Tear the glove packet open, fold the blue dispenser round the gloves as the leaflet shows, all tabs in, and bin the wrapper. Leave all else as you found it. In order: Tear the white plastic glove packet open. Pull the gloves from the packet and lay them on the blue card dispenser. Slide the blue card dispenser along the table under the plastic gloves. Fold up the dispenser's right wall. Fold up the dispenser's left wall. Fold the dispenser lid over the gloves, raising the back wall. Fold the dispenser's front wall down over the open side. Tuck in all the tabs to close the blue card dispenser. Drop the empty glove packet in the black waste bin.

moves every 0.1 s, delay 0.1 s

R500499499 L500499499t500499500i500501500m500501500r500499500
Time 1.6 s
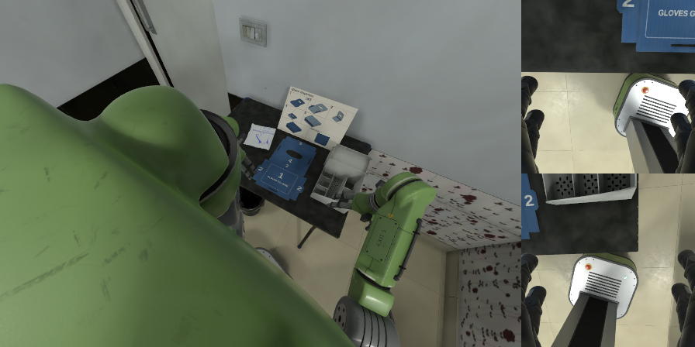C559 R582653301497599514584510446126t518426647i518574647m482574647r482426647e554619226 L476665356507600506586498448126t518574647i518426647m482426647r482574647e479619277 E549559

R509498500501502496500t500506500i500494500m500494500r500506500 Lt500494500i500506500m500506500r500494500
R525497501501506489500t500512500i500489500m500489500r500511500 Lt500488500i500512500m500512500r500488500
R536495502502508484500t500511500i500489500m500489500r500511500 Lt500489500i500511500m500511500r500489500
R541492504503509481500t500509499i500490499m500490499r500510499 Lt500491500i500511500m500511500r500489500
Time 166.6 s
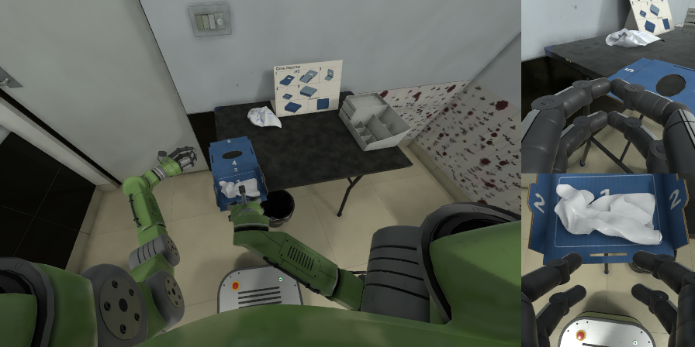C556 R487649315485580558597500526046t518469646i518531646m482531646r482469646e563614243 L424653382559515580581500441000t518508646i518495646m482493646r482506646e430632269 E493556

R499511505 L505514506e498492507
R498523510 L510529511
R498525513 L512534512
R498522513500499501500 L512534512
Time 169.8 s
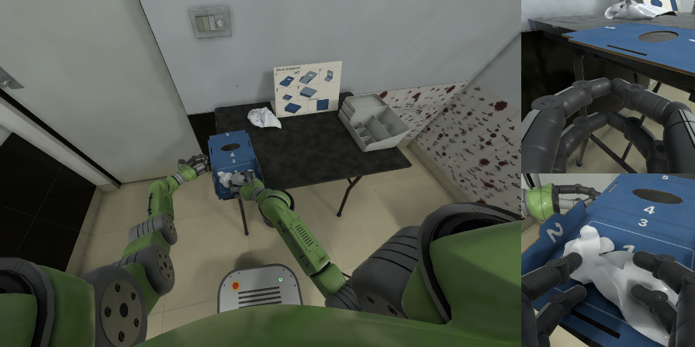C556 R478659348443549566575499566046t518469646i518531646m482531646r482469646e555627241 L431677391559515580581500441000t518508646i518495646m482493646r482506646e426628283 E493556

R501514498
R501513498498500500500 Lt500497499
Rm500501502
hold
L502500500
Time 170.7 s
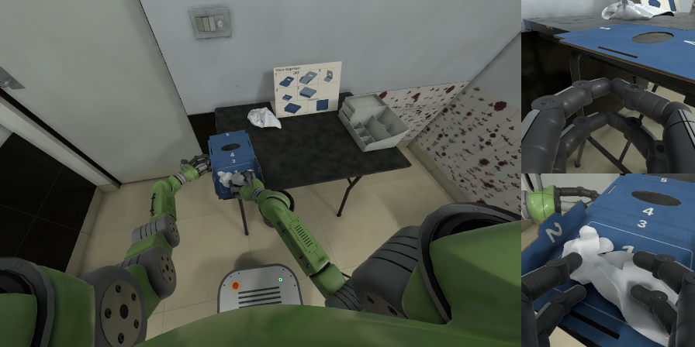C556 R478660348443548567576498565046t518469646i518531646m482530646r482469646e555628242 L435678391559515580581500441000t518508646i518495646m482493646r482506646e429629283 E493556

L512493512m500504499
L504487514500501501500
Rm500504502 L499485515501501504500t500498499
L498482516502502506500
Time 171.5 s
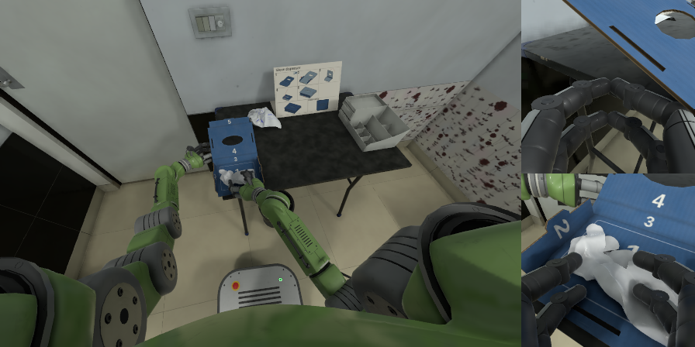C556 R478659348444548567576497565046t518469646i518531646m482533647r482469647e555628241 L440667402560519578577512437000t518508646i518495646m482494646r482507646e430625288 E493556

Rm500498500 L511471500501503509500
L513472493501504508500
Rm500496499 L514475487498505506500
Rm500495500 L513477482494506504500
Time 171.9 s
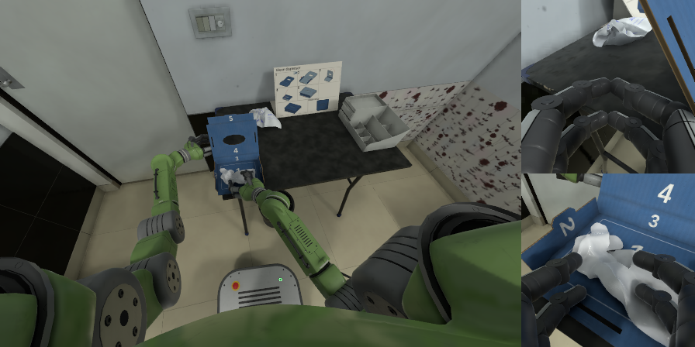C556 R478660348444548567576497565046t518469646i518531646m482535647r482469646e555628242 L444655402561524575572524434000t518508646i518495646m482494646r482507646e433625285 E493556

Rm500494500 L512480478490508503500
Rm500494500r500500501 L511484475488510503500
Rm500493500 L510489474488511503500
Rm500493500 L512493473488510503500
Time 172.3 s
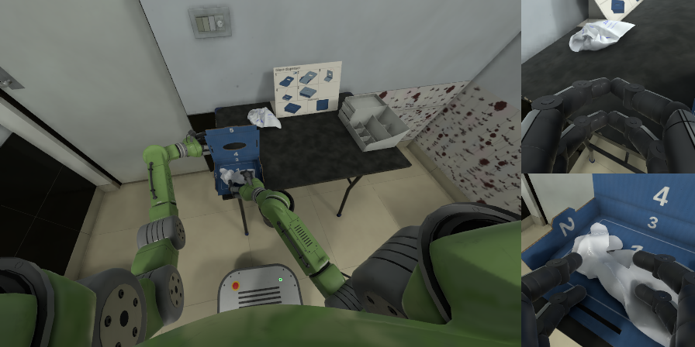C556 R478660349443548567575497566046t518469646i518531646m482535647r482469646e555628242 L449646393568537564562518424000t518508646i518495646m482494646r482507646e435624281 E493556

Rm500492500 L515495474489510503500
Rm500493500 L517499475489510502500
Rm500494500 L518503476490509502500
Rm500496501 L519507476492507502500m500504498
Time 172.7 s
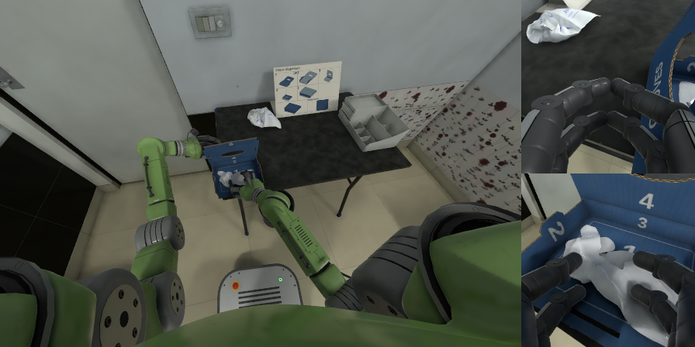C556 R478660348443548567576498566046t518469646i518531646m482530646r482469647e555628242 L456644382574549546549507413000t518508646i518495646m482493646r482505646e436621281 E493556

Rm500497501 L519510476495505501500m500504498
Rm500498501r500501500 L517511477497503500500
L511507486m500504498
Rm500499501 Lr500500499
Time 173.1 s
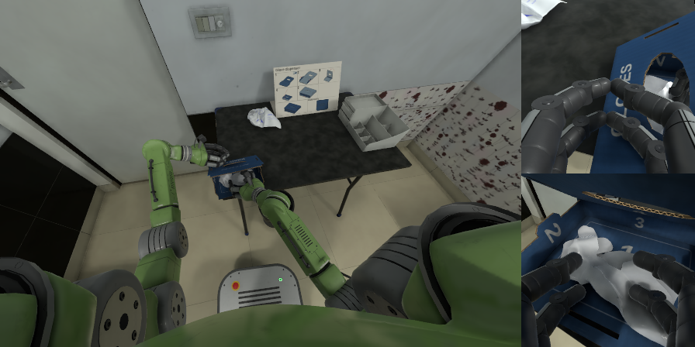C556 R478660348443548567576498565046t518469646i518531646m482529646r482468647e555628242 L463647371576554536542501409000t518508646i518495646m482492646r482504645e439622276 E493556

L501502500
Rm500500501r500501499 Lm500504498
Rm500500502
R500512497t500497500i500503500m500504502r500498499
R501503496t500493500i500507500m500510502r500493500
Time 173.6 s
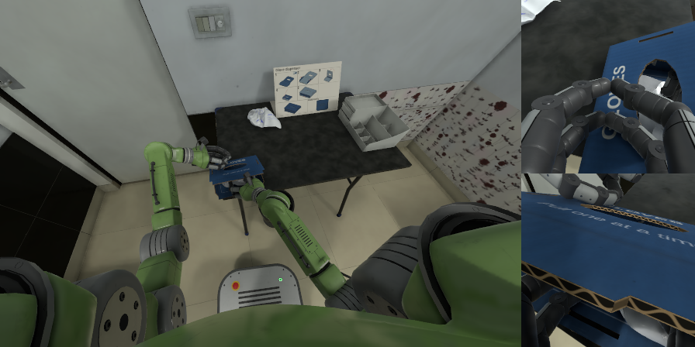C556 R478660348443548567576498565046t518469646i518531646m482529646r482469646e555628242 L464648370576554535542500409000t518508646i518495646m482491646r482504645e440623275 E493556

R501493493m500511501
R503486487m500511501
R505482479m500507500
R508485469m500500499e518499479 Lr500499499e500500499
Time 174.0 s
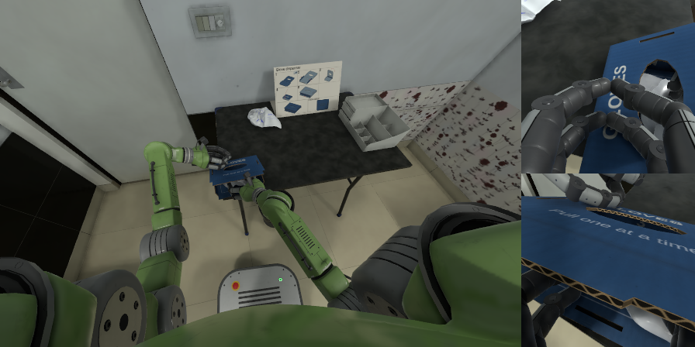C556 R479656345443550566576499566059t518462646i518537646m482539648r482463646e557626239 L464648369576554535542500409000t518508646i518495646m482492646r482505645e440623274 E493556

R510488462 L501501498
R511492458m500497499 L501503496
R510492458 L502505494
R500485467498500499500 L502507492
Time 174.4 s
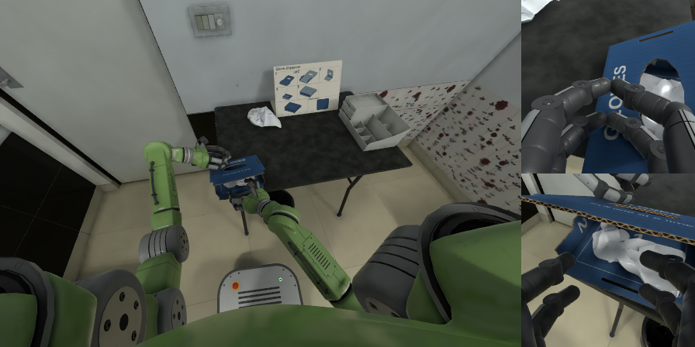C556 R483650329443550566576500565060t518462646i518538646m482539647r482462646e567622229 L465647369576554535542500409000t518508646i518495646m482492646r482505645e440622274 E493556

R489477480496500497500 L502508493
R482474492495500496500 L501509496
R480474501495500496500 L500510499
R483482509497500497500 L499508500
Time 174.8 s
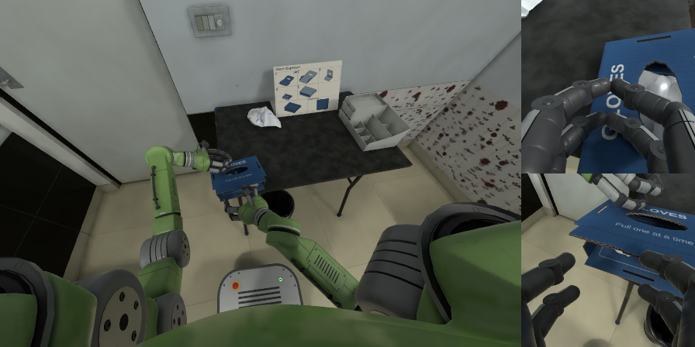C556 R480642320445555563576500565060t518462646i518538646m482538646r482462646e572620232 L465650366576554535542500409000t518508646i518495646m482492646r482505644e441623271 E493556

R489490516
R493495519
R495497518
R497498511
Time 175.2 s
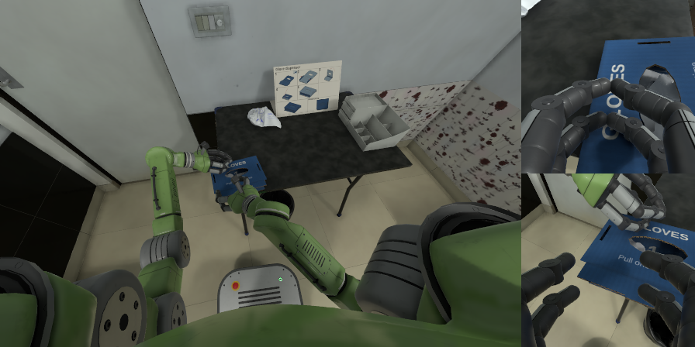C556 R474636326447558562576500565060t518462646i518538646m482538646r482462646e563621239 L465650366576554536542500409000t518508646i518495646m482492646r482506644e441624271 E493556

hold
L500506499
Lt500497499
R500502499
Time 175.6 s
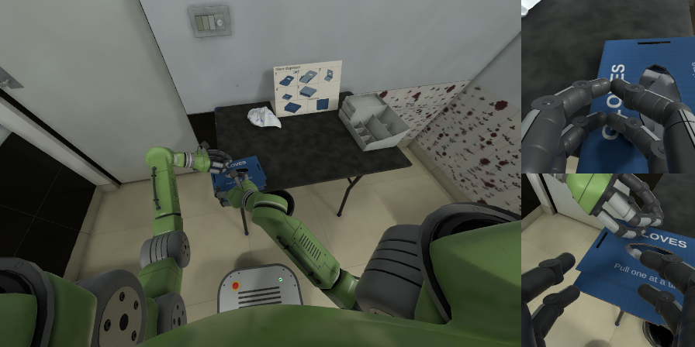C556 R473636329447558562576500565060t518462646i518538646m482538646r482462646e561622240 L465650366577554536542500409000t518508646i518495646m482492645r482505644e441624271 E493556

R500509497500498500500e502505497 L499507500e500500499
R501517494500496500500e502504498 L499508500e500502500
R502519494500497501500
R502518495502498502500
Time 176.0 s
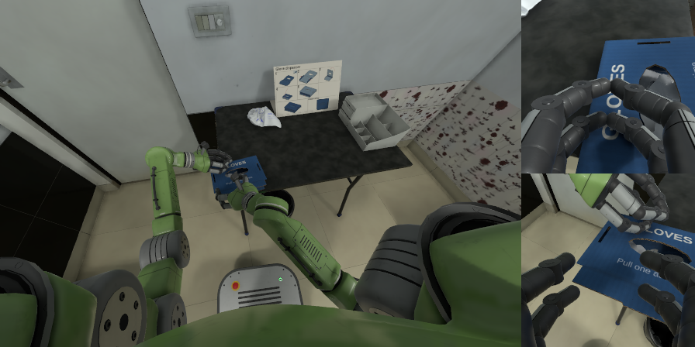C556 R473639327445558560574500568060t518462646i518538646m482538646r482462646e562622239 L465650367577553536542501409000t518508646i518495646m482492645r482505644e441623271 E493556

R501516497504498503500
R501513498505499505500
R501515498505500506500
R500519500506500506500 L499508500t500498499
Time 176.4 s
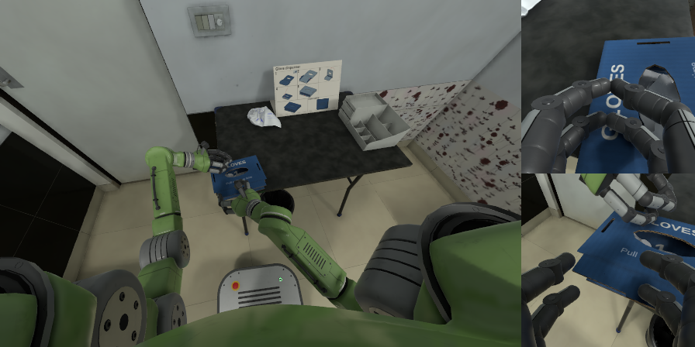C556 R474644326441551562572499569060t518462646i518538646m482538646r482462646e566624235 L465650367577554536542501409000t518508646i518495646m482492646r482505644e440623272 E493556

R499521503506500507500
R498520506505500507500m500500502 Lr500500501
R497518509504500507500
R496515511503499506500
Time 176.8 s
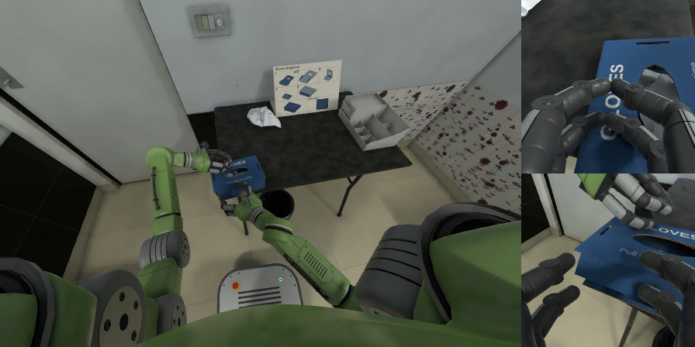C556 R474649327437538568572498569060t518462646i518538646m482537645r482462646e569626232 L465650367576554536542501409000t518508646i518495646m482492646r482504643e440623272 E493556

R494508513502499504500
R494504514m500507503
R493501514m500511503 Lr500502501
R493498513m500514503
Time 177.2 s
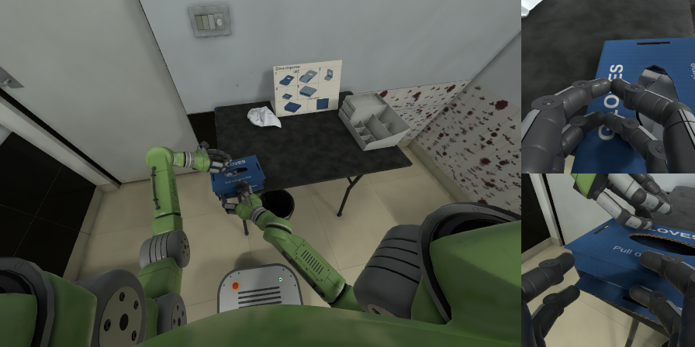C556 R473652331435532569572499569060t518462646i518538646m482529645r482462646e567629232 L465650367576554536542501409000t518508646i518495646m482490646r482503643e440623272 E493556

R494497509m500517503
Rm500518503
R498498503m500517502
Rm500516501
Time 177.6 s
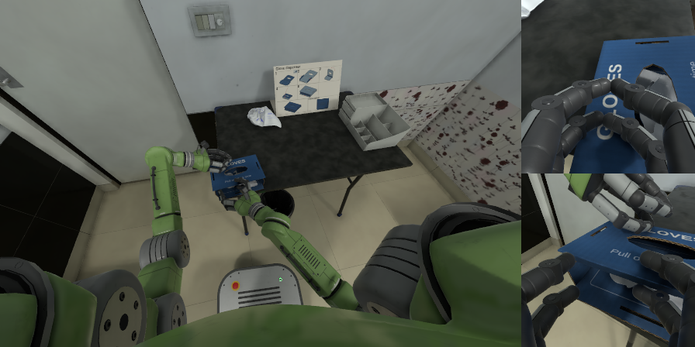C556 R472652334435532568572500569060t518462646i518538646m482535647r482462646e564629234 L465650367576553536542502409000t518508646i518495646m482489646r482502643e441623271 E493556

Rm500514500
Rm500513500 Lm500507498r500502502
hold
hold
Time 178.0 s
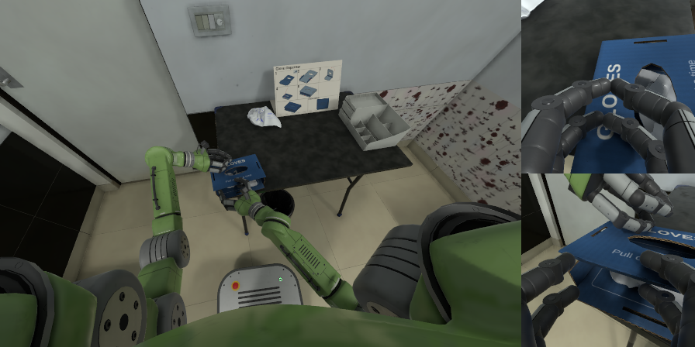C556 R472652334434532568572500569060t518462646i518538646m482539648r482462646e564629234 L465650367576553536542502409000t518508646i518495646m482489646r482502643e441623271 E493556

R498497504
R497497506m500509499
R497497507
R497498506
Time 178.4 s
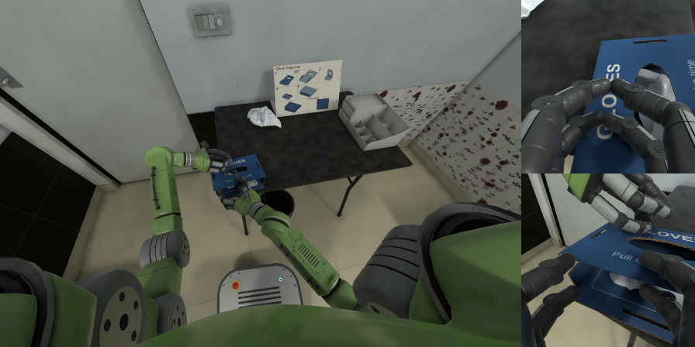C556 R472652335434532568572500569060t518462646i518538646m482540647r482462646e564630234 L465650367576553536542502409000t518508646i518495646m482489647r482502643e441623272 E493556

R498498505m500508500 Lr500502501
R499498502m500506500 Lm500508497
R500498497m500505500
R501498492m500504501
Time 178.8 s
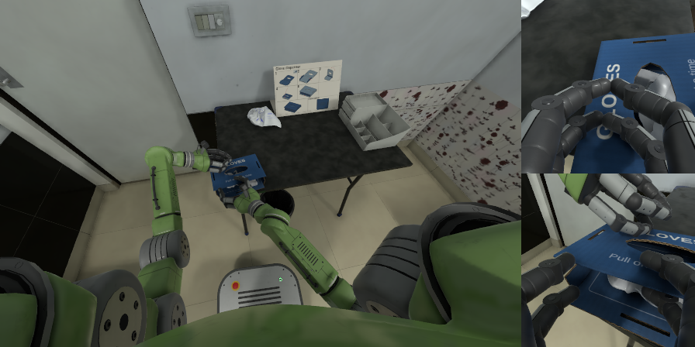C556 R471651336434532568572500569060t518462646i518538646m482542646r482462646e563630235 L465649367576553536542501409000t518508646i518495646m482489647r482502643e441623271 E493556

R503498488m500503501
R505498485m500500501 Lm500507498
R505498482m500499500e515501491 Le500501499
R505499482m500498500
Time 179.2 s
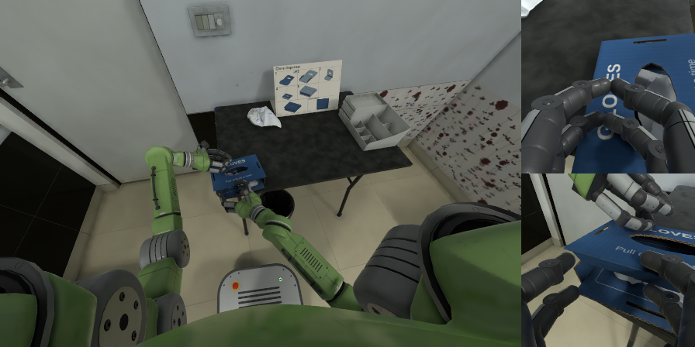C556 R473651331434532568572500569060t518462646i518538646m482544647r482462646e567628232 L465650367576554536542501409000t518508646i518495646m482490646r482502643e440623272 E493556

R505499482m500497499
R505499484m500496499 Lm500505498
R503500491
Rm500498500 Lr500501501
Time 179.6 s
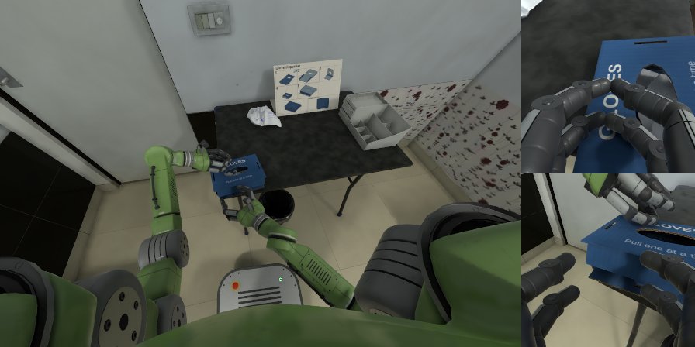C556 R476650322434532568572500569060t518462646i518538646m482540646r482462646e574626229 L465649367576554536542501409000t518508646i518495646m482491646r482503643e440622271 E493556

R500501500
hold
Lm500504498
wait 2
R499501500
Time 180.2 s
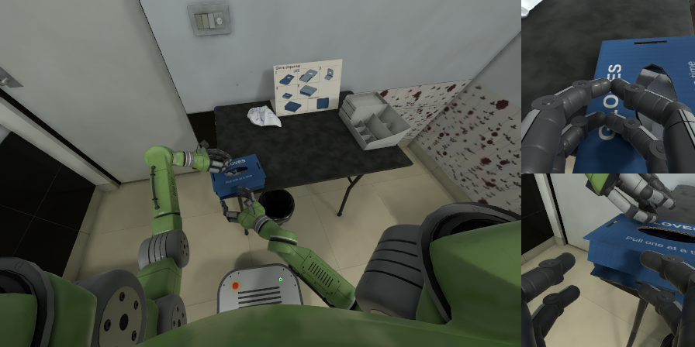C556 R476650322434532568572500569060t518462646i518538646m482539646r482462646e574626228 L465649367576554536542501409000t518508646i518495646m482491646r482503643e440622271 E493556

hold
Lr500502501
hold
Lt500497499
R501493501496501499500
R502482501489502496500e493500504
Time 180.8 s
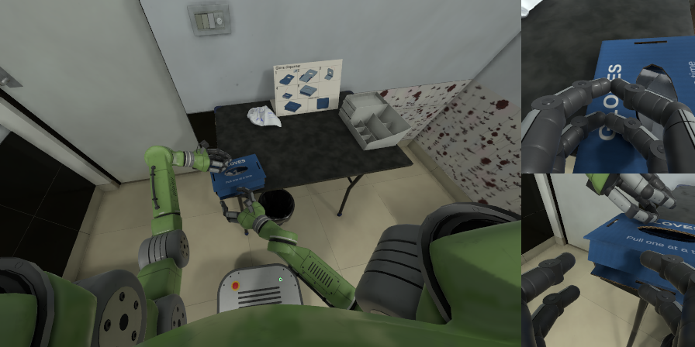C556 R476650322434532568572500569060t518462646i518538646m482539646r482462646e575627229 L465649367576554536542501409000t518508646i518495646m482491646r482504643e441622271 E493556

R502475501485503494500e487504509 Lm500503499
R502472500483503493500e481506514
R503473502482503493500e473506520
R504476505483502492500e467504525
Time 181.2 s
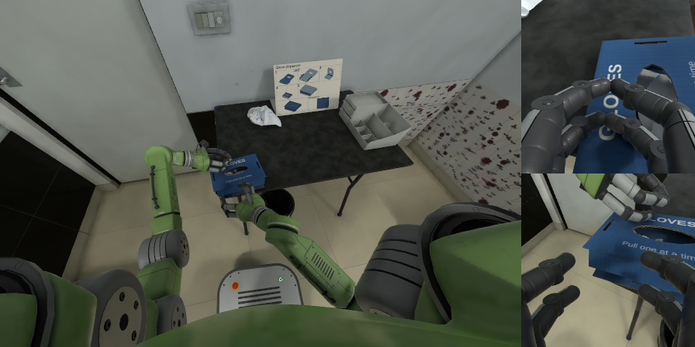C556 R477640322440549563575508566060t518462646i518538646m482538646r482462646e569627232 L465648367576554536542501409000t518508646i518495646m482491645r482504643e440622271 E493556

R504481510483502492500e465498529 Lt500498499e500501499
R505488516482503493500
R507495523482503493500
R508500528483503492500
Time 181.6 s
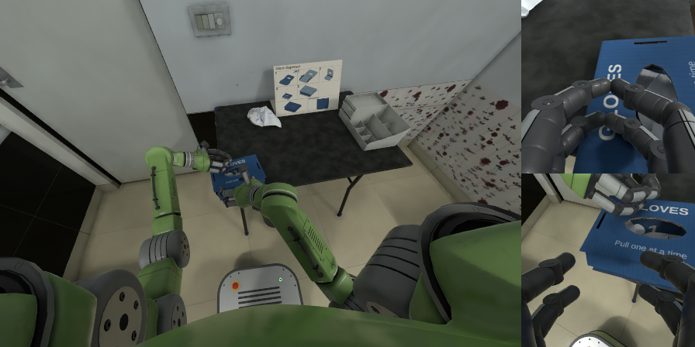C556 R479634326448570549579516560060t518462646i518538646m482538646r482462646e555627244 L465650367576553536542501409000t518508646i518495646m482491645r482504643e441623271 E493556

R509503531483503492500 L500508499
R509505532483503493500
R509506533484503493500 Lr500502501
R509507533484503493500
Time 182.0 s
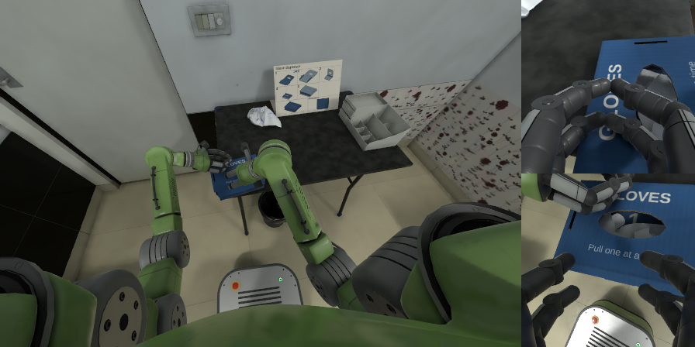C556 R483636339458585531583522551060t518462646i518538646m482538646r482462646e543619261 L465649367576554536542501409000t518508646i518495646m482491645r482504643e441623271 E493556

R509507532483503493500
R509507532483503493500
R509507532484503493500
R509507532484503493500
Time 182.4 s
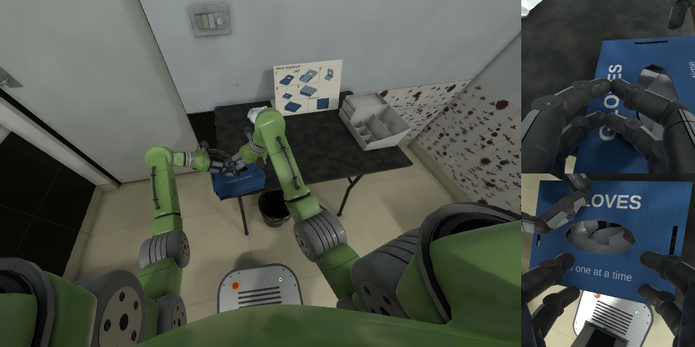C556 R487639352468594508587526541060t518462646i518538646m482538646r482462646e536607281 L465649367576554536542501409000t518508646i518495646m482492645r482504643e441623271 E493556

R509508532484503493500 Lm500502499
R509508532485503493500
R508511530486503494500e489477550 Lr500502502
R505518527488502495500e490486545 Le500500500
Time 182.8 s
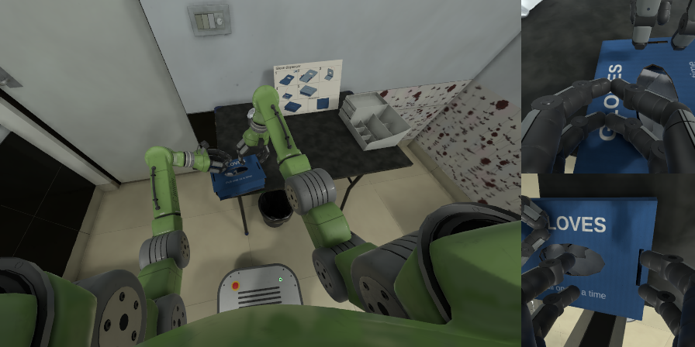C556 R492642368479596482592525530060t518462646i518538646m482538646r482462646e529590309 L465649366576554536542501409000t518508646i518495646m482492645r482504643e441623271 E493556

R502523520493501496500
R499525511498501498500
R498525503
R499519500
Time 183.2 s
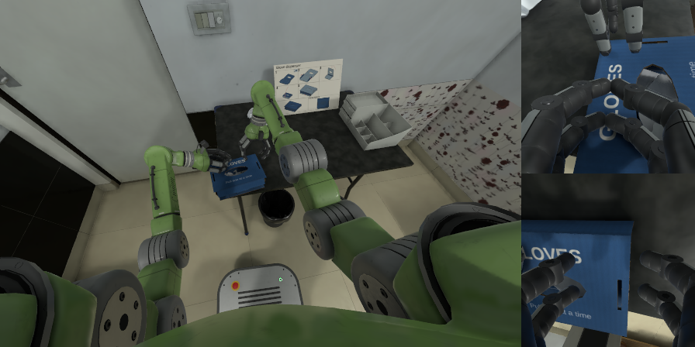C556 R493649374483595472594524526060t518462646i518538646m482538646r482462646e527588318 L465649366576554536542501409000t518508646i518495646m482491645r482504643e441622270 E493556

R500513499
R500507499
hold
hold
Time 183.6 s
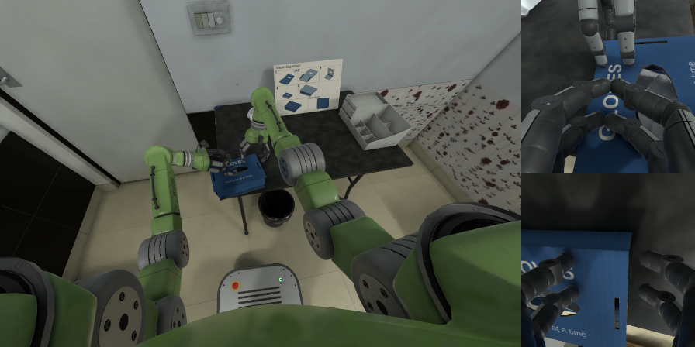C556 R493654375483595473593524526061t518461646i518538646m482538646r482462646e527591319 L465649366576554536542501409000t518508646i518495646m482491645r482504643e441622271 E493556

L500489499498499500500t500501499i500500499m500499500r500506502
Rr500500501 L499472498497498501500t500513501i500485501m500485502r500521504
Rt501501500 L497472499494494501500t500522501i500470501m500471502r500533503
Rr500501501 L496486498489490502500t500528501i500468501m500470501r500531502
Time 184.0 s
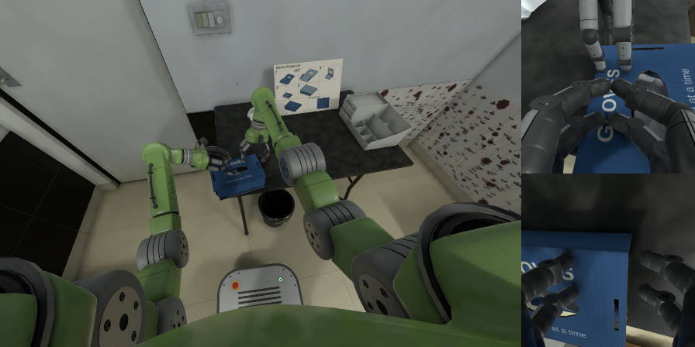C556 R493654375482595473593525526061t518461646i518538646m482538646r482461646e528591318 L465643366576555536543499410004t518512646i518492646m482488646r482511645e441620270 E493556

Rt501502501 L495495498487488502500t500519500
L494498498487488503500t500509499m500492499r500508499
L495500497487488503500i500497499r500501499
R500505497t500502500 L495500497487488503500m500501500
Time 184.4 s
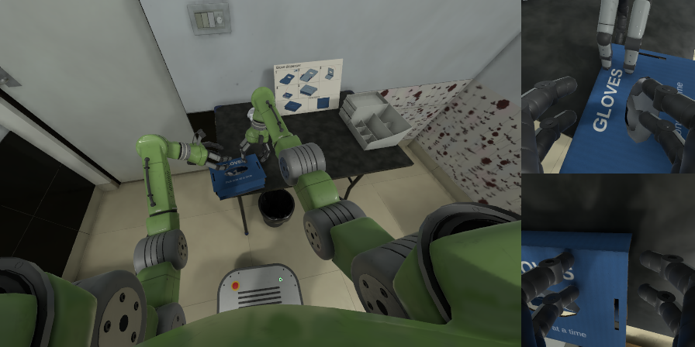C556 R493654375482595473593525526060t519462647i518538646m482538646r482462647e528591318 L462640365566565537560484422062t518539646i518461647m482459647r482541647e442616269 E493556

L495500498487488503500t500499500r500499500
L495499498487488503500r500499500
L495500497487488503500m500501500
L495500498487488503500m500501500r500499500
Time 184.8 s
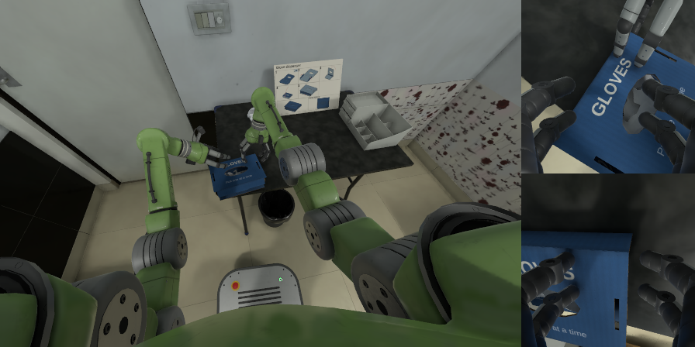C556 R493654375482595473593525526060t519462647i518538646m482538646r482462647e528591318 L460640364558574535573473437062t518539646i518461646m482460647r482540646e443613270 E493556

L495500498487488503500
Rt499502499 L494500498487488503500i500501500m500501500
L494500498487488503500m500502500r500499500
L495499498487488503500
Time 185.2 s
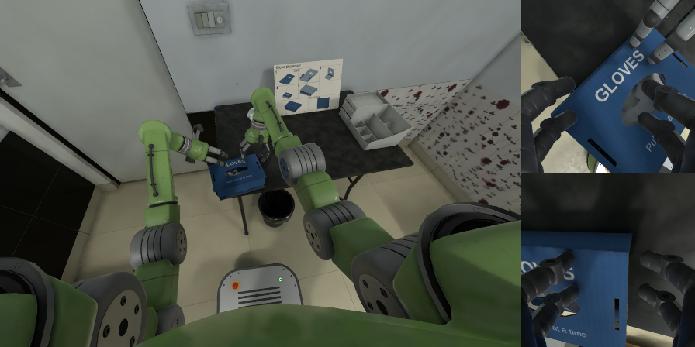C556 R493654375482595473593525526060t519462647i518538646m482538646r482462647e528591318 L457641363548583529584465458061t518538646i518461646m482461647r482539646e443608272 E493556

L495500497486488503500m500501500r500499500
Rt500501500 L495500498487488503500
L495500498487488503500
L495500498487488503500
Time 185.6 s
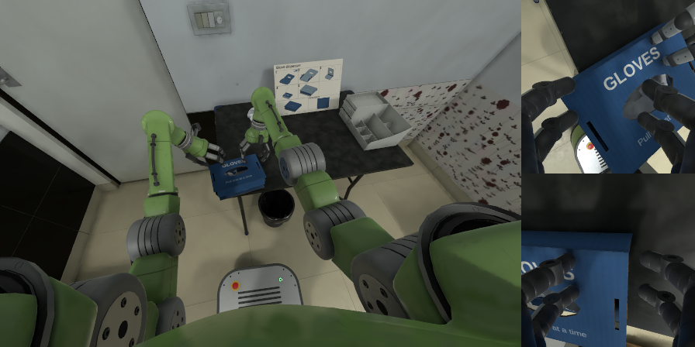C556 R493654375482595473593525526059t518463646i518538646m482538646r482462647e527591318 L454641362540589519591463482061t518538646i518462646m482462647r482539646e444603276 E493556

L494500498487488503500
L494500498487488503500
Rt501500501 L495500498487488503500
L495501498487488503500
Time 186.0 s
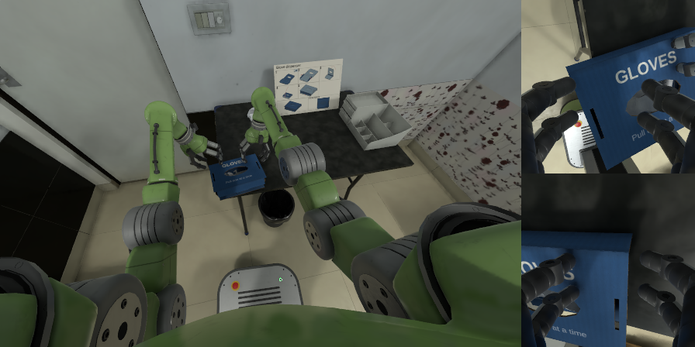C556 R493654375482595473593525526059t518463646i518538646m482538646r482462647e527591318 L452642361534594507594465506061t518538646i518462646m482462647r482539646e444596281 E493556

L495501498487488503500e499489517
L496504499487489503500e499495518
Rr500501500e498502500 L500514500491492503500e500504514
L504523501495495502500
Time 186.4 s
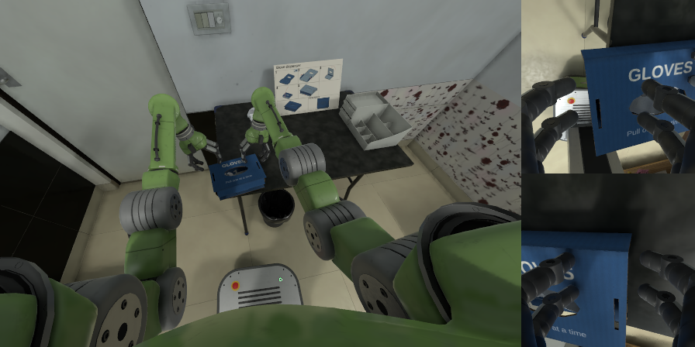C556 R493654375482595474593525526060t518462647i518538646m482538646r482462647e527591318 L449643360530595494592473530061t518538646i518462646m482462647r482539646e443591288 E493556

L506524501498497501500
L504519501
L502511500500500500500
hold
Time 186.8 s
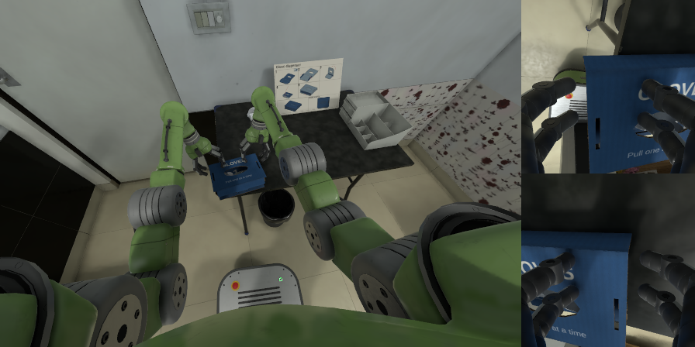C556 R493653375482595474593525526060t518462647i518538646m482538646r482462647e528590318 L451652360529595490590477536061t518538646i518462646m482462647r482539646e444595290 E493556

hold
hold
hold
R498502497 L501500500
R496499497501499499500 L503499500
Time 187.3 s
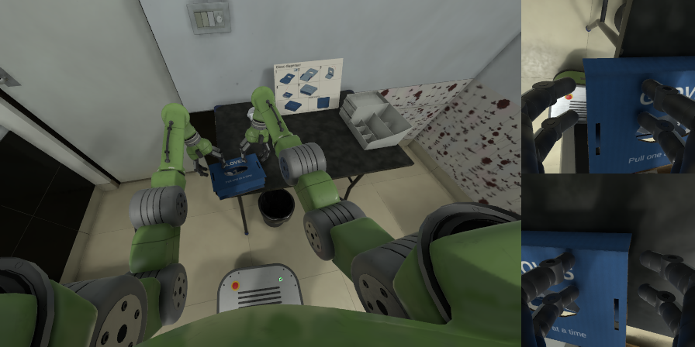C556 R493653375482595474593525526060t518462647i518538646m482538646r482462647e528590318 L451653360529595490590477536061t518538646i518462646m482462647r482539646e444596290 E493556

R493499496t500500499 L507499501499500499500
R491500495500500499500 L510499502
R491501495t500499500r500499500 L510499502500500500500
R492501495 L508499502
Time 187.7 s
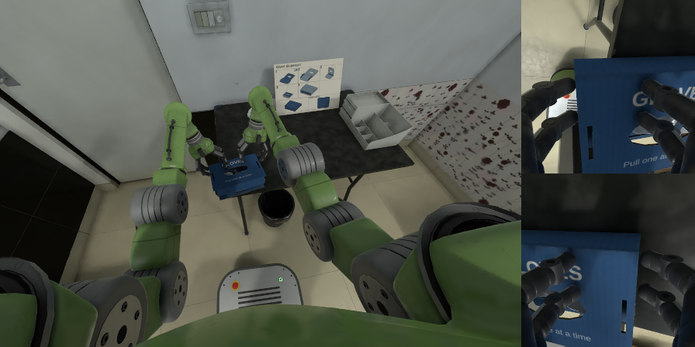C556 R490653374483595474593524527059t519463646i518538646m482538646r482463646e526590317 L454653361529595489590476536061t518538646i518462646m482462647r482538646e445595291 E493556

R494501496502500500500 L507500501502500501500
R496501496503500501500m500498500r500498500 L506500500503500501500
R496502496503500501500i500496500m500496500r500497501 L505501500503500500500i500505500m500505499
R496503497502500501500i500494500m500494500 L505502501503500500500i500507501m500507500
